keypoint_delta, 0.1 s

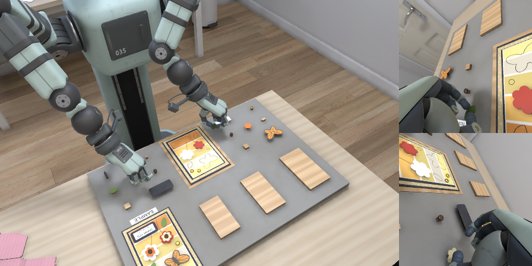R -194 673 482, 1 100 0, 85 -1 -52, 16, tips 14 20 91, 14 59 91, 5 36 62, -8 34 55. L 13 674 656, 0 100 0, -97 0 26, 2, tips 15 -27 90, 16 -47 92, 5 -36 58, -8 -35 51. Base. Camera 1516, -4 73 68, 100 5 0

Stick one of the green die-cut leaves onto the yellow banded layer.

R490501498494499501503500499t500500500i500500500m500500500r500500500 L468501491503501495495501503t500497499i500502499m500500500r500500501 B500500500
